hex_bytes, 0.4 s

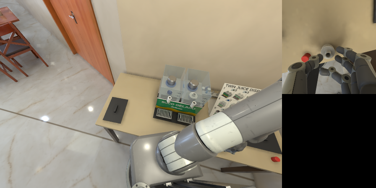R 553 841 160, 5 100 -3, 85 -6 -53, 36, tips 0 -31 175, 30 31 178, 0 29 178, -30 -16 152. Base. Camera 921, 0 82 57, 100 0 0

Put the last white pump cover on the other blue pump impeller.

7FD7F1914800800800C32800800800800800800800800800800800800800800800
